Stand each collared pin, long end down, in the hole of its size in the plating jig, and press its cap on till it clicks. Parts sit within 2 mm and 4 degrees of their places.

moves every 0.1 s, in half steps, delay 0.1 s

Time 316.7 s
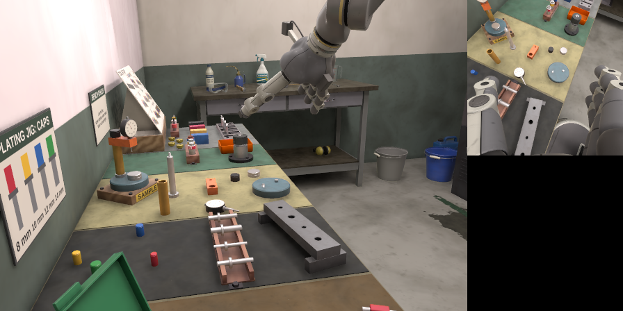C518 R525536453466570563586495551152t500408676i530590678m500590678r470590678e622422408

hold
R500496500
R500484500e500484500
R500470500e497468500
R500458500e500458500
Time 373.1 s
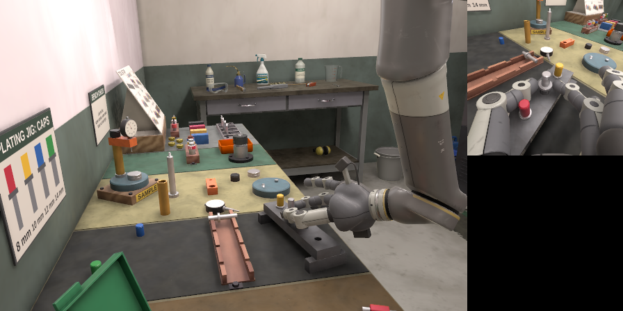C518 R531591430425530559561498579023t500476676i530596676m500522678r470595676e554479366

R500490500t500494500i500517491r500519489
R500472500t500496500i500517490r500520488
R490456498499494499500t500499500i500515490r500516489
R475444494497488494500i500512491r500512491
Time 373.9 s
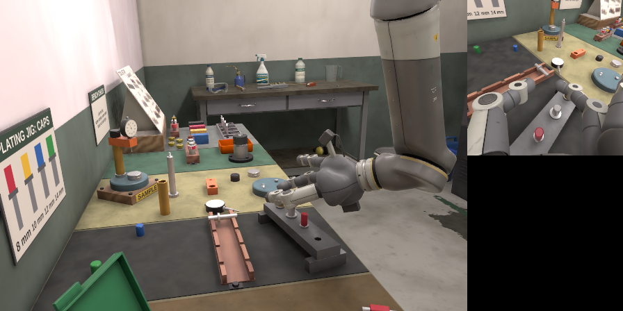C518 R520578427420536549551496586034t500471676i530623659m500527678r470623658e555458374

R406496473495482489500r500501499
R406500473495482489500
R405504474496484490500
R405506474496484490500
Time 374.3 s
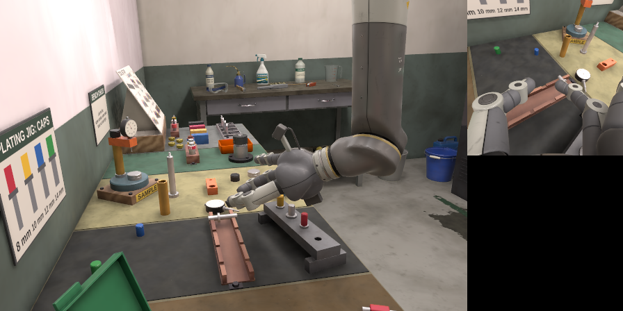C518 R498577420418545536538495593034t500471676i530623658m500527678r470624657e556449382

R406510473498484489500
R407512474499486490500
R407514474497486491500
R407514474498484489500
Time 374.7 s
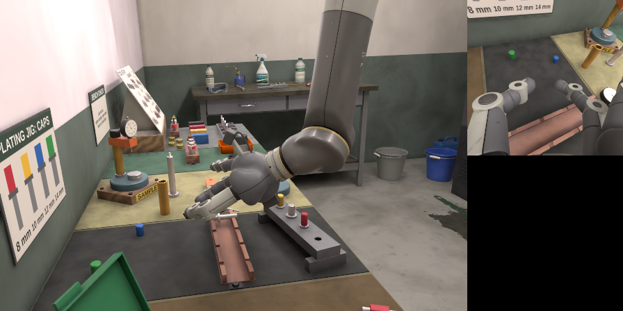C518 R477580414418551526527494596034t500471676i530623658m500527678r470624657e555449386

R407516474498484489500e488524511
R409520473498484489500
R408522471498484489500
R409524473499484487500
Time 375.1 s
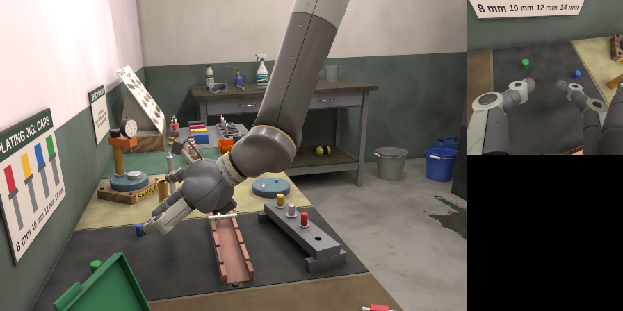C518 R456584408420558516514493599034t500471676i530623658m500527678r470625657e553454389

R412530476499480487500
R417534476500478486500
R435532484500482489500
R459528489500486492500
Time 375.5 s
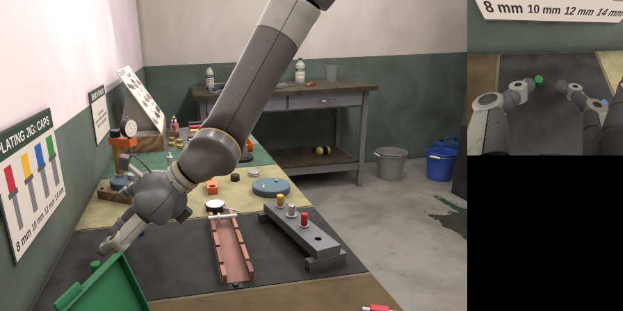C518 R438589403424565506502492600034t500471676i530623658m500527678r470625657e548466395

R482520495500492494500
hold
hold
R501500499
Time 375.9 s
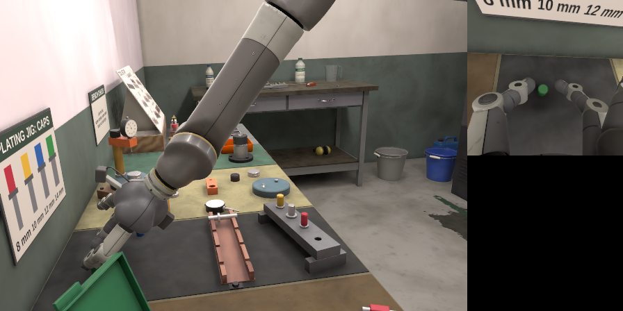C518 R430595401428569500492491599034t500471676i530623658m500527678r470625657e546473400

Rm500498499
R500512500t500505500m500494499
R501526499497500500500m500494500
R501532499
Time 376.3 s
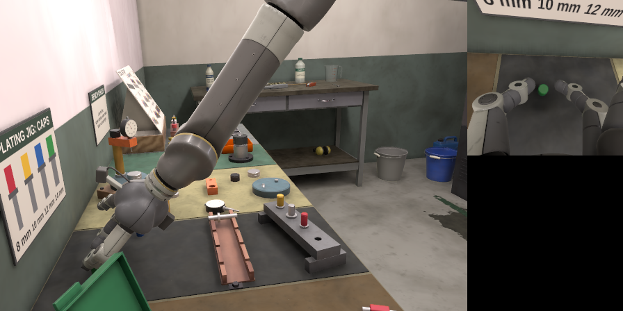C518 R430595401428569500492492599031t500471676i530623658m500526678r470625657e546474400

R500530500t500504500m500496500
R501518501t500504500m500495500
R501506501t500504500m500495500
Rt500504500m500495500
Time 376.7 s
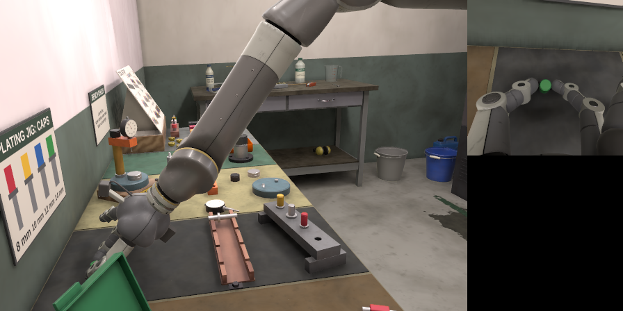C518 R431602400428569499492493599020t500477676i530623658m500520678r470625657e546479401

Rt500501500m500498499
Rt500510496i500499501m500483493r500496503
Rt500519492i500496504m500470485r500493506
R500500500t500525488i500492507m500462479r500493506
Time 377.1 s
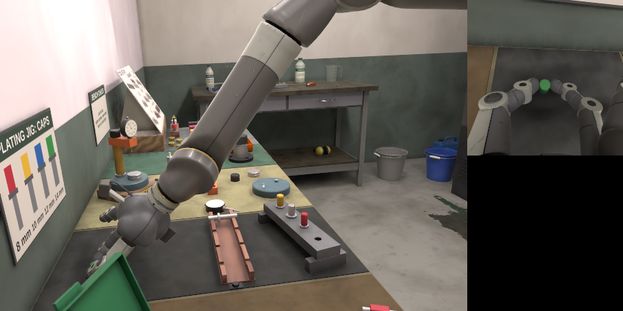C518 R431602400428569499492493599016t500478676i530623658m500517678r470624657e545479402

R500488500i500491507m500464480r500492506
R503470500t500525489i500492506m500463480r500492506
R524454505500506500500i500492506r500492506
R558450515501516499500i500492505r500492505
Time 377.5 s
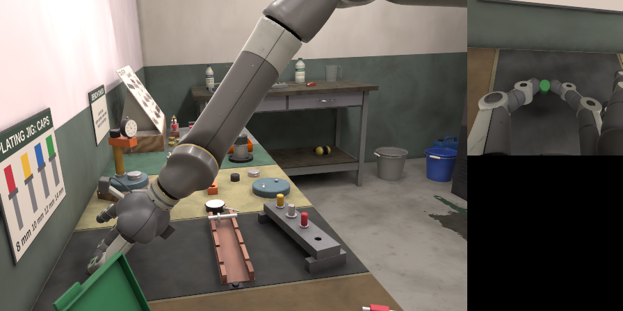C518 R431600400428569499492493599013t500480675i530615665m500516677r470616664e546476402

R580452521500520500500i500493505r500492505e525416439
R590460526500520500500i500497502r500492505e529422449
R594468530501518499500i500496502r500492505e528430463
R595472531501518499500i500501499r500492504e528436474
